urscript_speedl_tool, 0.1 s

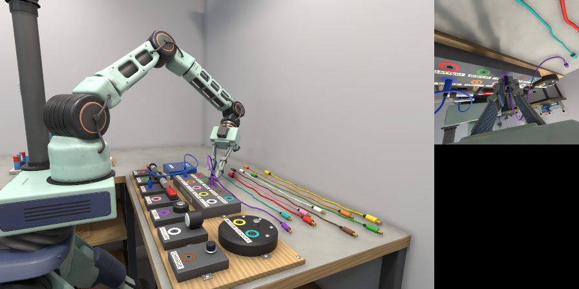R -6 244 817, -25 71 -66, 93 0 -36, 11. Base. Camera 309, 0 17 99, 100 -1 0

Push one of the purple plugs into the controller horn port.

speedl(in_tool([0.016, 0.000, 0.016, 0.00, 0.00, 0.00]), a=5)
rq_move(255)
set_base([0.000, 0.000, 0.00])
